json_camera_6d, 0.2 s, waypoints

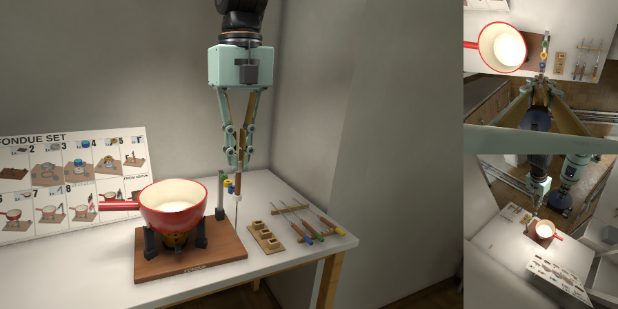R 15 10 582, -1 95 30, 95 -9 31, 12. Camera 1200, 3 -94 -34
{"arm": {"position": [0.015, 0.010, 0.582], "rotation": [-0.326, -0.287, 0.901, 0.945, -0.092, 0.313], "gripper": 0.012}}

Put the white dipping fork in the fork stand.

{"arm": {"position": [0.015, 0.010, 0.582], "rotation": [-0.326, -0.286, 0.901, 0.945, -0.092, 0.313], "gripper": 0.026}}
